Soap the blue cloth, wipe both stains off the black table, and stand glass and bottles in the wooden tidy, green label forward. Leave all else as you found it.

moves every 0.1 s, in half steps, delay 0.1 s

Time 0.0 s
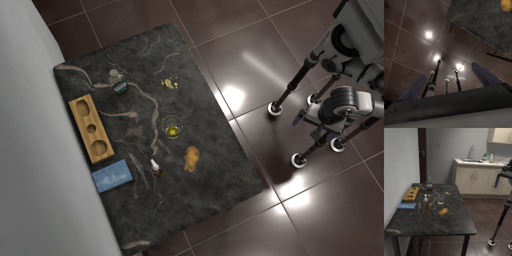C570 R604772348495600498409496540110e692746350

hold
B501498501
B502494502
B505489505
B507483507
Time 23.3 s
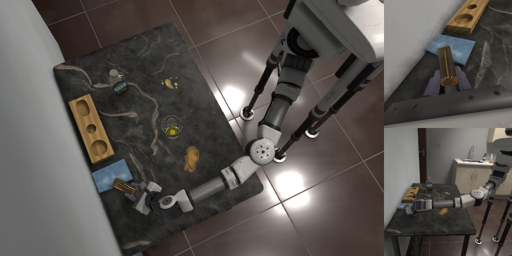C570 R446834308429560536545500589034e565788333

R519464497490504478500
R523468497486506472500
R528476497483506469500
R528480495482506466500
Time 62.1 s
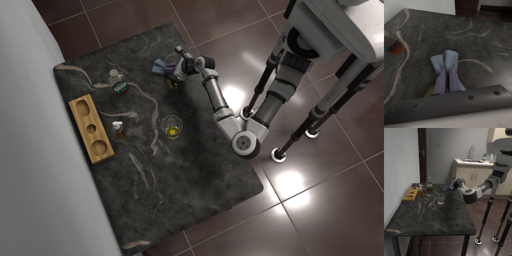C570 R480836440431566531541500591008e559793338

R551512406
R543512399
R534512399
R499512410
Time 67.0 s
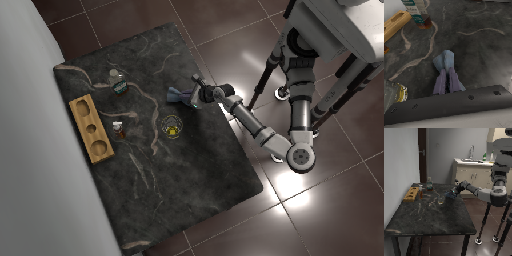C570 R494826406431567527537500593008e595772324

R455402446501484503500
R453404443501484503500
R450410439501482503500
R449412437501482503500e496440509
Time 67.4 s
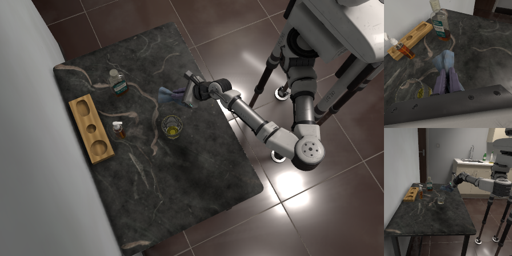C570 R483803394427566519525500597008e595757325

R447414436501482503500e496440509
R446416433499482502500
R441426429499480502500
R437436423500478504500
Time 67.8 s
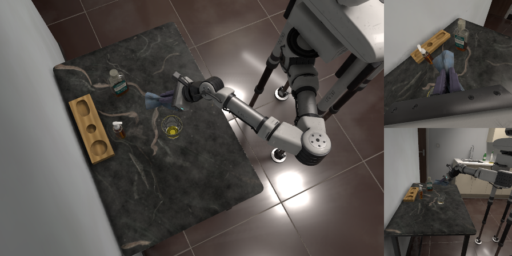C570 R474788382425565511514500599008e594746327

R432452415500476504500
R428468409498476504500
R426494408499476502500e456498505
R425520410498476504500e453512504
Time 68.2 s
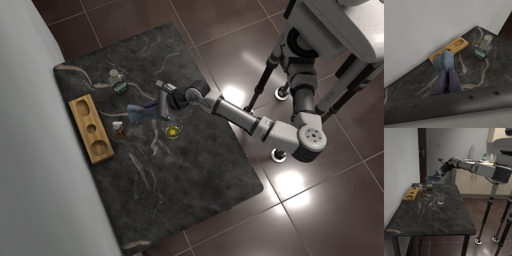C570 R460779365422563499499500600008e587744328

R430544414498476504500e451526503
R437562419498476504500e452540501
R443574426499478502500e454546502
R445584431499480502500
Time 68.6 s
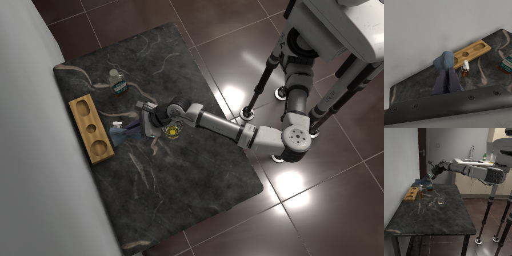C570 R446788347422562487483500599008e577751328

R448590434499482502500
R450592438498482504500
R453594441498482504500
R454596444499482502500
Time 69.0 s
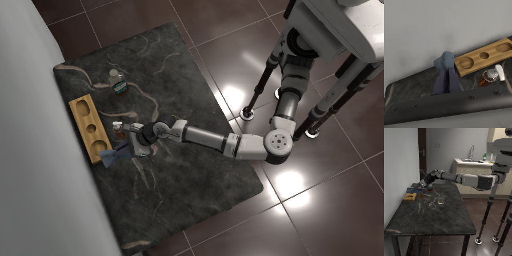C570 R435805334423560478472500596008e567764330

R459598448499482502500e455562520
R467598455497482501500e456560522
R479588472497484501500e470556520
R489574485499488502500e480552516
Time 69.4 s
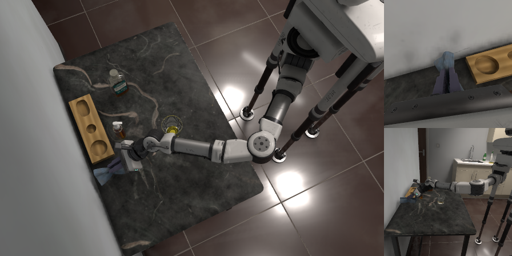C570 R427826323426559468460500592008e559776334

R496552494e489536511
R501536498e493522506
R501518503
hold
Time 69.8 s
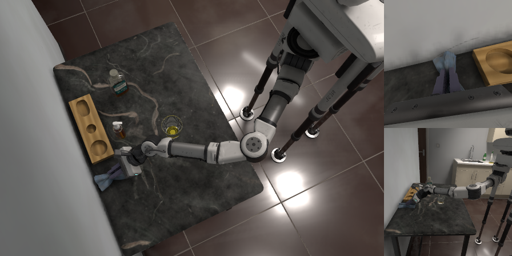C570 R426834322427559466458500591008e558781335

R500500500500498500500
hold
R500500500500498500540
R500500500500500500540
R500500500500500500540
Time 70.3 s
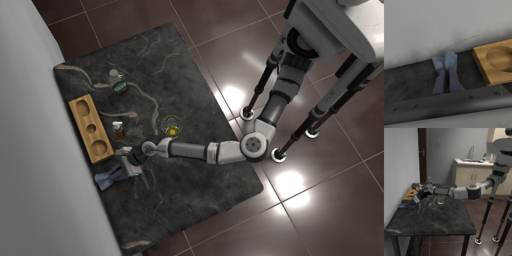C570 R426834322427559466457500591008e558781335

R500500500500498500540
R500500500500498500540
R499500502500500500530
hold
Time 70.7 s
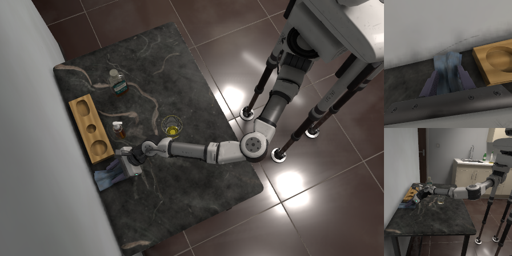C570 R426834322427559465457500590055e558781335

hold
R500498500
R504490502
R507478503
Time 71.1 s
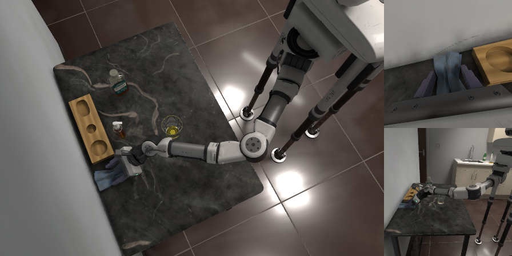C570 R427834322427559466457500590062e558781335

R515458511500504500500
R521438522501508498500
R527422540501512498500
R528416556500514500483e534442482
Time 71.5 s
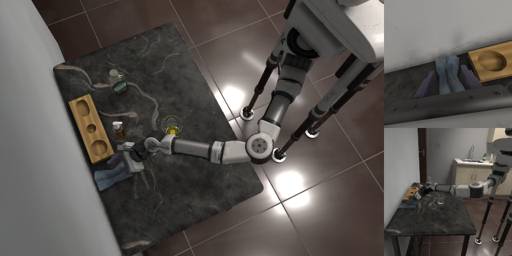C570 R430822327426559469462500592062e563774332

R527418568500514500500
R525420574500514500500
R525426578501516498500
R525426580501516498500
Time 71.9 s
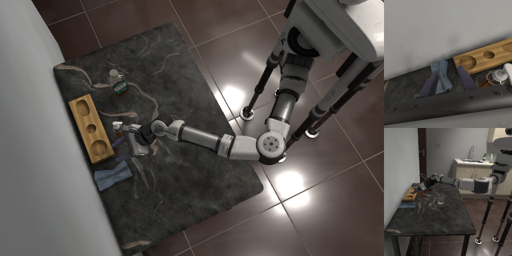C570 R437804344423559478473500596045e568763330

R525428584501516498500e511450500
R525434584500514500500e507452503
R523444579500514500500e505460504
R520458571500512500500e500472504
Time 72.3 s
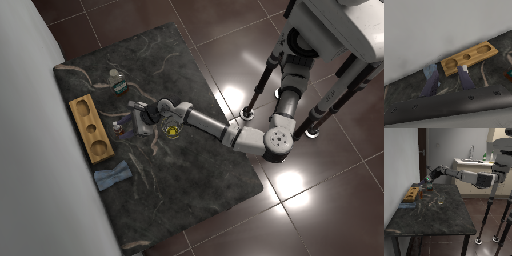C570 R441792359421559485481500598045e570754330

R515478552501510498500e501482503
R509494534e499492502
R505500515500504500500e500500500
hold
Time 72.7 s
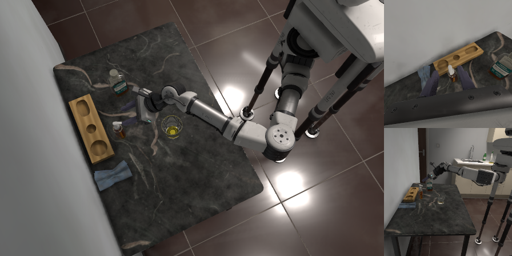C570 R443789367421560489486500599045e570752330

hold
hold
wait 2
R494508499
R486518498
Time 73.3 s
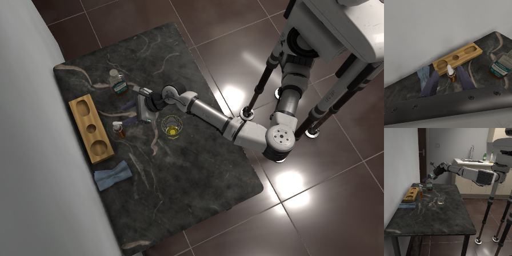C570 R443790367420560489487500599045e570752330

R475534498500502500500
R467546495500504500500
R461554494
R461554494500502500500e473530508
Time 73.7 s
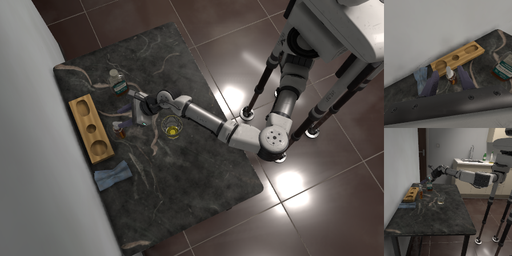C570 R436800366420560491489500599045e565758331

R470542498500502500500
R481526498
hold
hold
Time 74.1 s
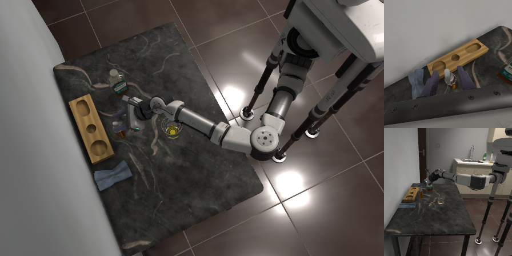C570 R432804365420560491489500599045e561762333

hold
R500500500500500500460
R498500499500500500460
R498500499500500500460
R500500500
hold
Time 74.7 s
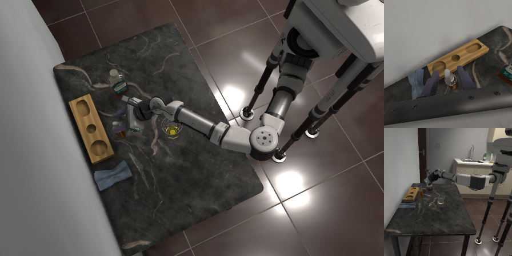C570 R432804365420560491489500599036e561762333

R500500500500500500471
hold
hold
hold
hold
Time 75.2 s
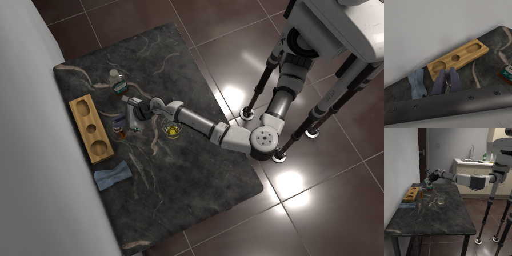C570 R432804365420560491489500599012e561762333

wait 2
R500490500
R500476500
R490456502
R474442504
R446442510
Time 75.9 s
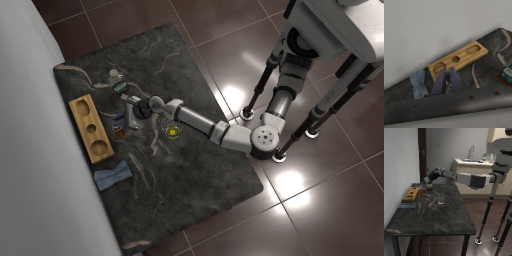C570 R431798366420560491489500599012e559757334

R420452514e434474542
R403472519e418486554
R398488520499502502500
R410510516
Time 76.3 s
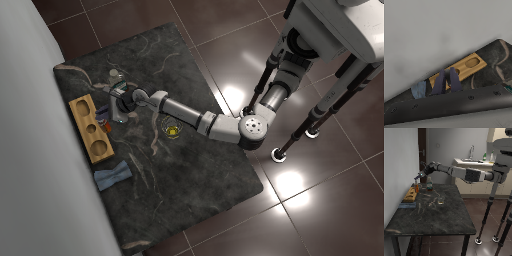C570 R414790369420560492490500599012e544754344

R432526512
R460530507
R484526502500500500500
R498514499
